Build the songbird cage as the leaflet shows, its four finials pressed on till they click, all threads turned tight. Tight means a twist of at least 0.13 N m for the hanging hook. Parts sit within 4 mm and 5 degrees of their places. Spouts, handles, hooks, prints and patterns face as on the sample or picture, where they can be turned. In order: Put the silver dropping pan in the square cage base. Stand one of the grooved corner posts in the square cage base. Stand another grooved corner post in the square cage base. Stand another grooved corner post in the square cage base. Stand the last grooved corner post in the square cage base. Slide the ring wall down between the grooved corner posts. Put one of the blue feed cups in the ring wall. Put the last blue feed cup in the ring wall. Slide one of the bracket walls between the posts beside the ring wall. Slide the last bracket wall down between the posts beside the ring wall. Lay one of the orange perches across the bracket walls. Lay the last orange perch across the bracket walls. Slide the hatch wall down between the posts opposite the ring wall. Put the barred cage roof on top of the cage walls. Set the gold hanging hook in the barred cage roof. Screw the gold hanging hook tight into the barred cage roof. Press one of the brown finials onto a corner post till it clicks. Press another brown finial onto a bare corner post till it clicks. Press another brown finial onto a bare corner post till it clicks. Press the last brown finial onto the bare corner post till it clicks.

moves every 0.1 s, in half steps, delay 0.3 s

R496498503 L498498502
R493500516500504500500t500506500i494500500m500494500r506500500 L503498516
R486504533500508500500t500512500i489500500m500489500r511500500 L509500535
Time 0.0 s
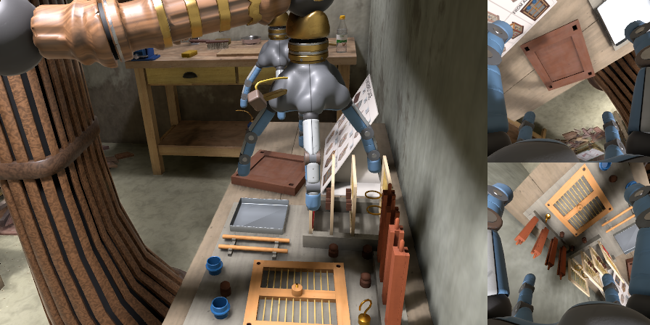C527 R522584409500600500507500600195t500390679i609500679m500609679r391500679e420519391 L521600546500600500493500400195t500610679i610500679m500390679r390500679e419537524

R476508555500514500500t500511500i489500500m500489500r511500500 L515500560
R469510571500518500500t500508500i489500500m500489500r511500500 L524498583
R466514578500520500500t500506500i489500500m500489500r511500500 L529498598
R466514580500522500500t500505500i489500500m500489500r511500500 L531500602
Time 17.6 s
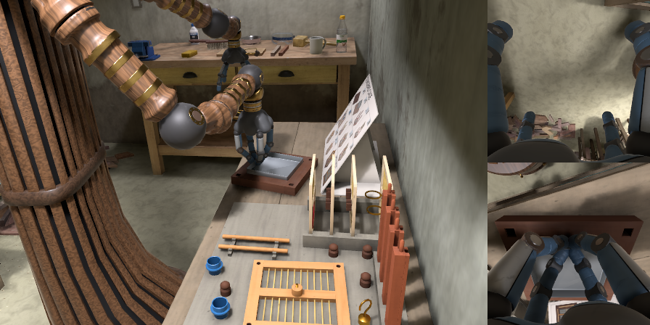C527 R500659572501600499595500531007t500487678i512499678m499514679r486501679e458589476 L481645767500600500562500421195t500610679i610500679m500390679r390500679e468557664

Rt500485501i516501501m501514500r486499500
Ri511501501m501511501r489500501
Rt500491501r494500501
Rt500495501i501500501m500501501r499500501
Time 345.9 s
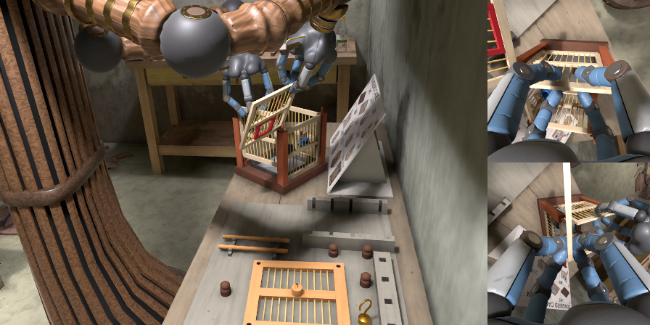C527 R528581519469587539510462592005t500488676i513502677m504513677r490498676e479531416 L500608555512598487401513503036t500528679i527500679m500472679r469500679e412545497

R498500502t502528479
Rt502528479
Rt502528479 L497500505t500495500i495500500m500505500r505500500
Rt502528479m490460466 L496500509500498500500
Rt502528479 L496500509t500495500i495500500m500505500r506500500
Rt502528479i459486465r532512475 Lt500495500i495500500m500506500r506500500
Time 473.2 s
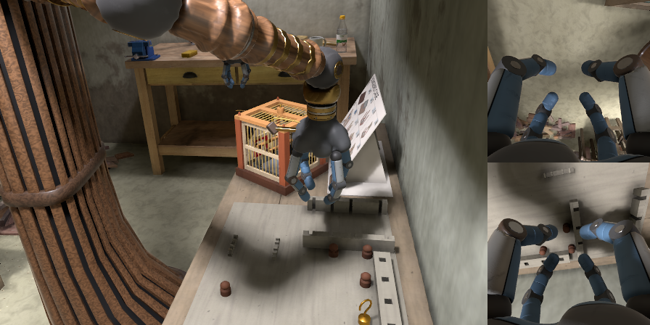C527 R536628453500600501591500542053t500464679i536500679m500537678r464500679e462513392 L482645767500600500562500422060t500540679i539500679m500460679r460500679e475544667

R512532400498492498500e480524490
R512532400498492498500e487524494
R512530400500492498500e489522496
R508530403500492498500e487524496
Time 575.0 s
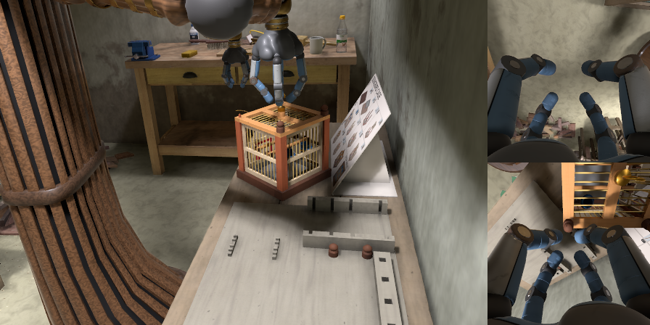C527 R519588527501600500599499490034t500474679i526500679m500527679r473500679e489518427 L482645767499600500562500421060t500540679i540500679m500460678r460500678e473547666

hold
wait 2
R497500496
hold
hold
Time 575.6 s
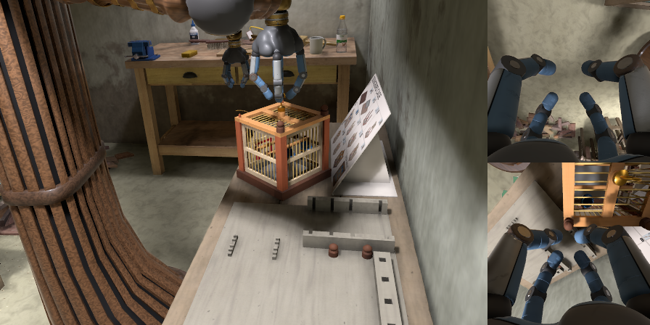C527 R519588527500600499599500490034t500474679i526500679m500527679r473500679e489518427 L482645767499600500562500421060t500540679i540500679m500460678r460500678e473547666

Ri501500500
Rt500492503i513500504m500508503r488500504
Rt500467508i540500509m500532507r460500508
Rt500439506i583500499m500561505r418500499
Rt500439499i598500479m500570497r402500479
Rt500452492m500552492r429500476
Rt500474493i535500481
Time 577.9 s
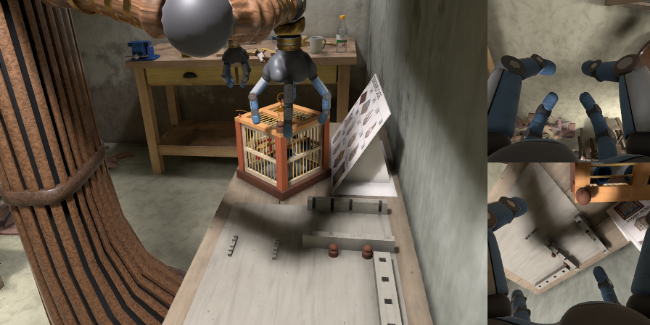C527 R526602507500600500599500486142t500414679i644500659m500576679r356500659e478525413 L482645767499600500562500421060t500540679i540500679m500460678r460500678e473547666

R514534453500504498500t500509500m500488500e485508485
R514534453t500509500m500488500
R512536455500502500500t500511500m500488500
R512536457500502500500t500512500m500488500
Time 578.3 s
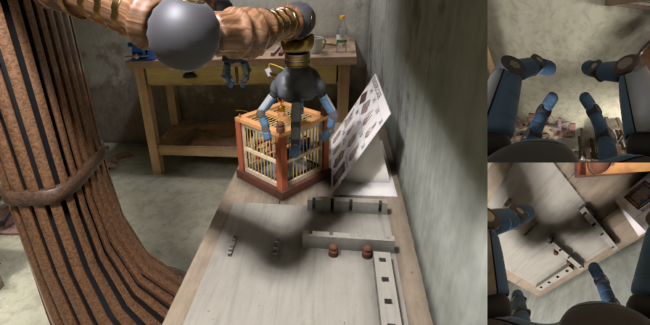C527 R529611496500600500599500483113t500427679i644500659m500560679r356500659e474527408 L482645767499600500562500421060t500540679i540500679m500460678r460500678e473547666

R512540455500504500500t500512500m500488500
R512540455t500512500m500488500
R512538457500502498500t500512500m500488500e489512494
R512538457500502498500t500512500m500488500e491510496
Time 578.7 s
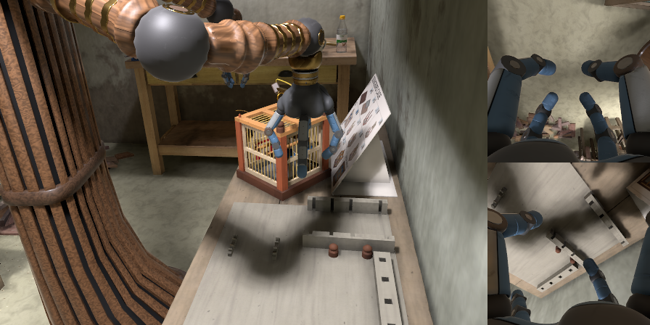C527 R532618487499600500598501482088t500440679i644500659m500547679r356500659e469531405 L482645767499600500562500421060t500540679i540500679m500460678r460500678e473547666

R512538457500502498500t500512500m500488500e491510496
R512538455500502500500t500512500m500494500
R512538455500504500500t500512500m500495500
R512538455t500512500
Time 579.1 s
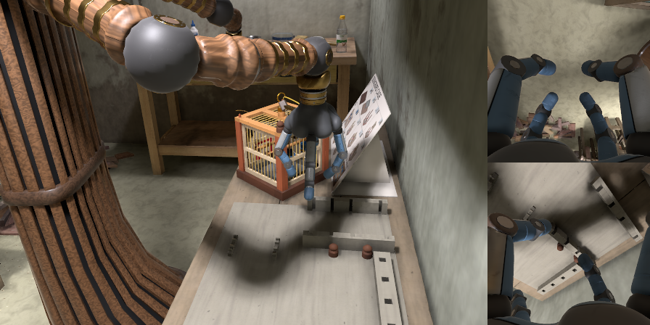C527 R536628477500600500598500480054t500457679i644500659m500531679r356500659e466534403 L482645767499600500562500421060t500540679i540500679m500460678r460500678e473547666

R512538457t500505498i501500499m500490496r499500499
R512538457500502498500t500501500i502500498m500499500r498500498
R512538457t500501500m500498499r498500498
R512538455500502500500t500512495i499500500m500487493r501500500e497514505
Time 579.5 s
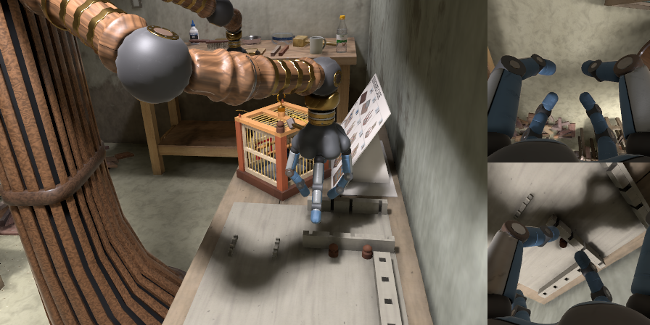C527 R539636469499600500598501478036t500470679i644500659m500527679r356500659e463538402 L482645767499600500562500421060t500540679i540500679m500460678r460500678e473547666

R512540455500504500500t500502500i502500498m500503500r498500498e499512506
R513540459t500502499i502500498m500497499
R509538470500502498500t500496503i505500496m500509504
R503534485i505500496r495500496
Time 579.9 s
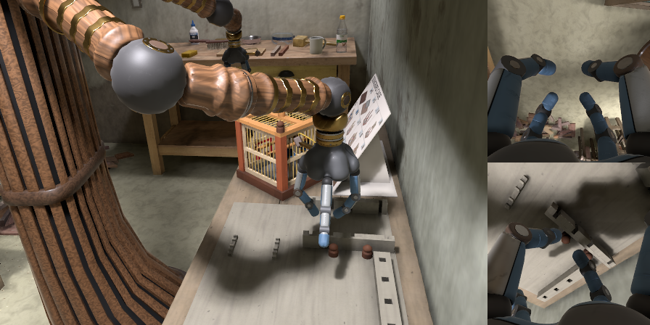C527 R542645459499600500597501477020t500477676i641500662m500517675r359500662e462541402 L482645767499600500562500421060t500540679i540500679m500460678r460500678e472547667

R499522494r495500496
Rr497500497
hold
Ri502500498r498500498
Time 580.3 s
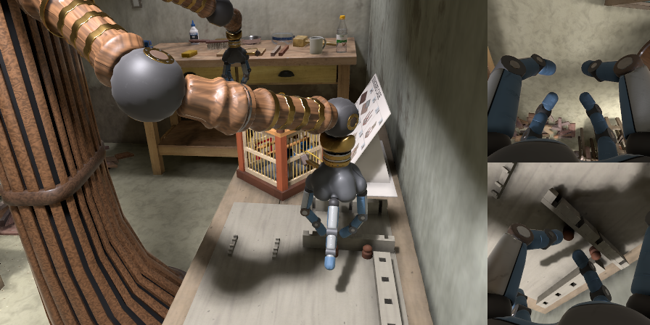C527 R544653454499600500597501476031t500474679i645500659m500525678r356500659e461545403 L482645767499600500562500421060t500540679i540500679m500460678r460500678e472547667

R498500498
R498516498
R497536496
R497546496e506520519
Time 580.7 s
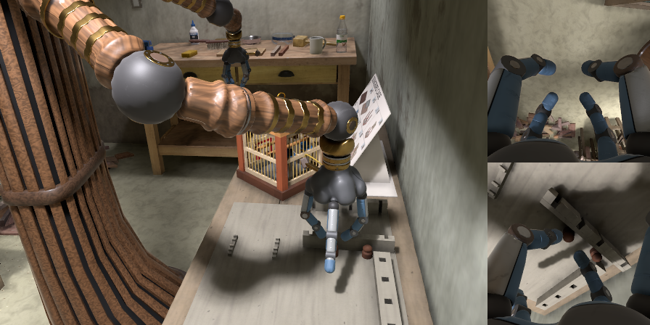C527 R544653454500600500597500476033t500473679i644500659m500526678r356500660e461545403 L482645767499600500562500421060t500540679i540500679m500460678r460500678e472547667

R497542496
R500524498
R498508498
hold
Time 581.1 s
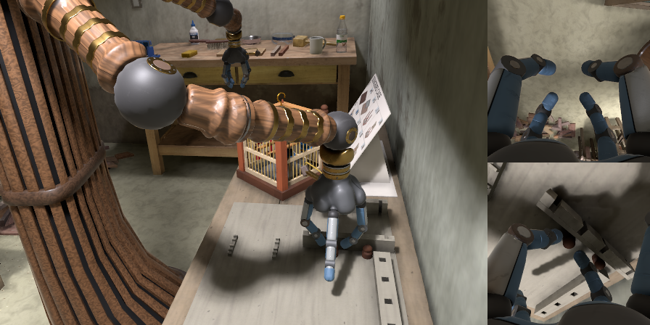C527 R544661454499600500597500475033t500473679i644500659m500526678r356500659e461549406 L482645767499600500562500421060t500540679i540500679m500460678r460500678e472547667

hold
hold
hold
R500498500
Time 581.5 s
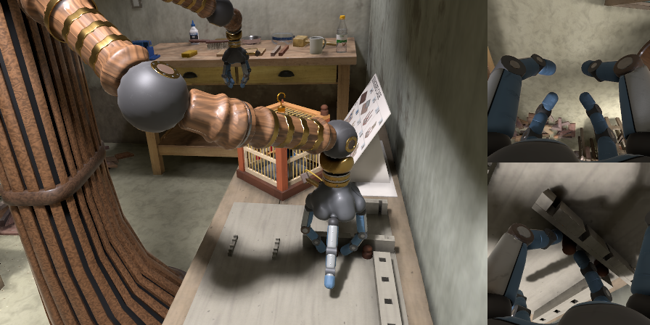C527 R544663454500600500597500476033t500473679i644500659m500526678r356500659e461549406 L482645767499600500562500421060t500540679i540500679m500460678r460500678e472547667

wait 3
Rt500504500i502500498m500497500r498500498
Rt500505500m500496500
Rt500505500
Rt500505500m500496500
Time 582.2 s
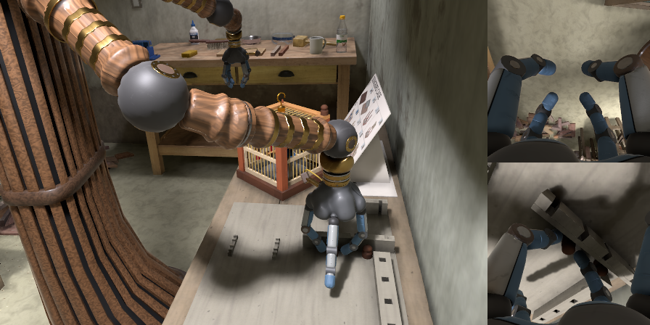C527 R544663454500600500597500476032t500474679i644500659m500526678r356500659e461549407 L482645767499600500562500421060t500540679i540500679m500460678r460500678e472547667

Rt500505500m500496500
Rt500505500m500496500
Rt500501499m500498499
Rt500504497i501500499m500493496r499500499
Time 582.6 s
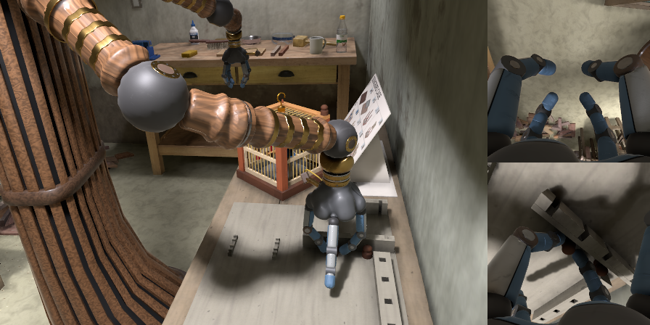C527 R544663454500600500597500476021t500480679i643500660m500521679r356500660e461549407 L482645767499600500562500421060t500540679i540500679m500460678r460500678e472547667

Rt500508495i497500503m500487493r504500503
Rt500510494i493500506m501486492r507500506
Rt500510495i491500507r508500506
Ri492500506r506500504
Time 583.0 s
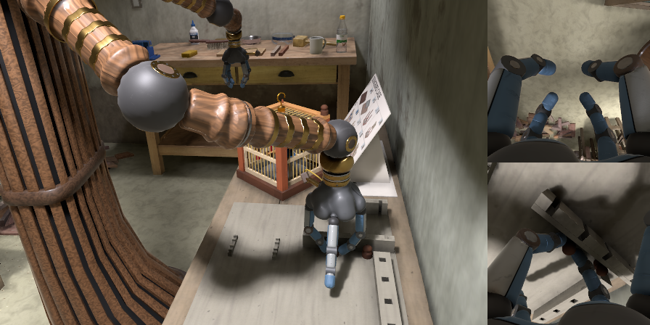C527 R544663454500600500597500476018t500482678i642500661m499519678r359500662e461549407 L482645767499600500562500421060t500540679i540500679m500460678r460500678e472547667

Ri494500505r505500503
Ri495500503m500487493r506500504
Rr508500505
hold
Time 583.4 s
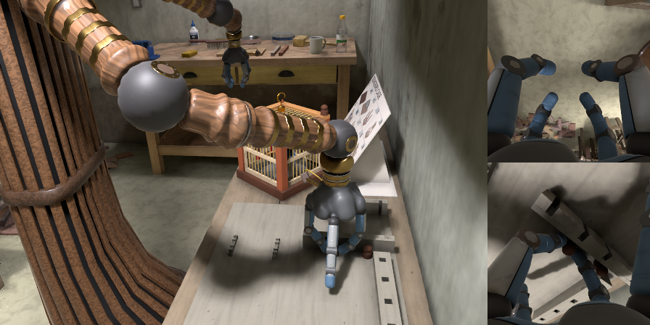C527 R544663454500600500597500476017t500482678i633500669m500519678r369500669e461549407 L482645767499600500562500421060t500540679i540500679m500460678r460500678e472547667

R498490500
R498470500
R499446504500498500500m501487493r502500501
R499426518500496500500e510464488
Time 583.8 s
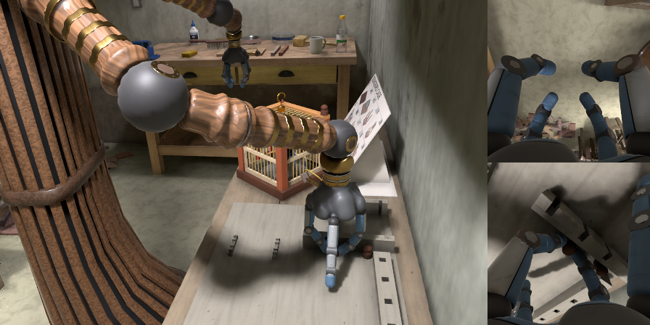C527 R544662454500600500597500476017t500482678i623500675m499519678r376500674e461549406 L482645767499600500562500421060t500540679i540500679m500460678r460500678e472547667

R501418536500492500500e522458496
R502422557502488500500i506500496r502500501e532462508
R505428572502486502500e539468521
R505432579500486502500e544470530
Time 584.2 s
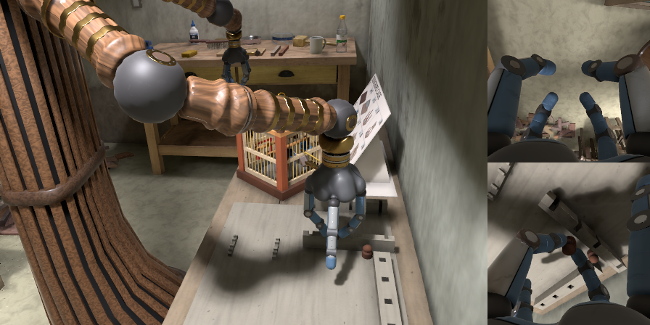C527 R544648458500600500598499479017t500482678i623500675m500519678r378500675e462542403 L482645767499600500562500421060t500540679i540500679m500460678r460500678e472547667

R505432579500486500500e545472534
R504432577500484500500e543472535
R503434579500482500500e544470539
R501434579500482500500e545470542
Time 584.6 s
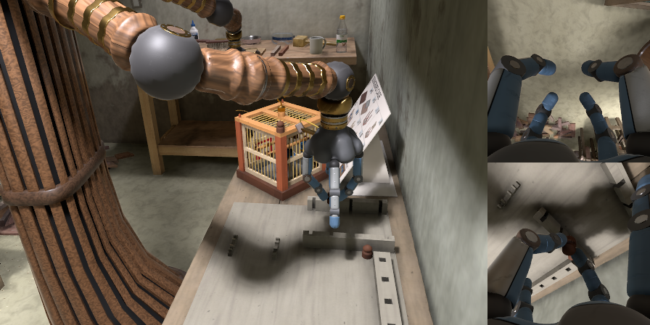C527 R546631477500600500600500491017t500482678i624500674m500519678r379500675e470535407 L482645767499600500562500421060t500540679i540500679m500460678r460500678e472547667

R501434579500484502500e543470545
R503432579502484502500e541470547
R501438581502482500500e543472553
R500452587500480500500e542480561
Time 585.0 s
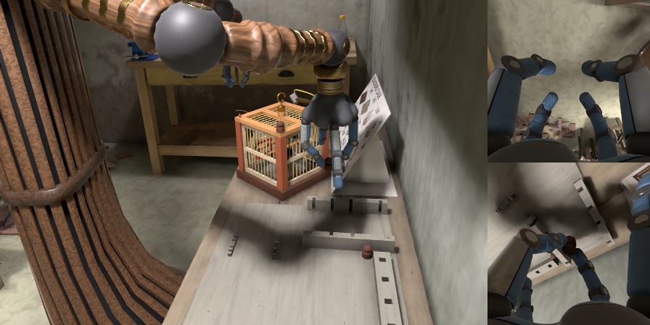C527 R547618493500600500600500502017t500482678i624500674m500519678r379500675e479528415 L482645767499600500562500421060t500540679i540500679m500460678r460500678e473547666

R499464594500478500500e544486573
R498472598500476500500e543486579
R496476600502474500500e539488580
R496478600502472500500e536490585
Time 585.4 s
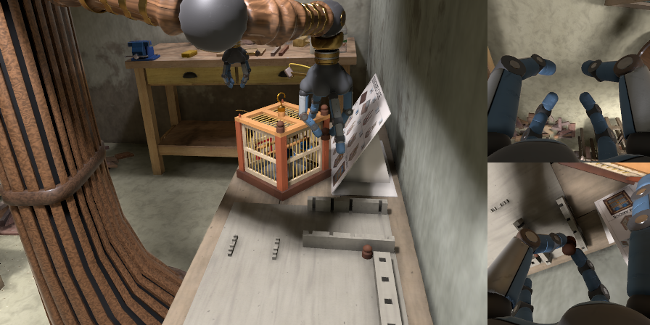C527 R547608513500600500598500517017t500482678i624500674m500519678r379500675e488522427 L482645767499600500562500421060t500540679i540500679m500460678r460500678e473547666

R494478599502472500500e532490586
R492478599502472500500e529490588
R490480600500470498500e526490593
R488486600500468498500e519496592
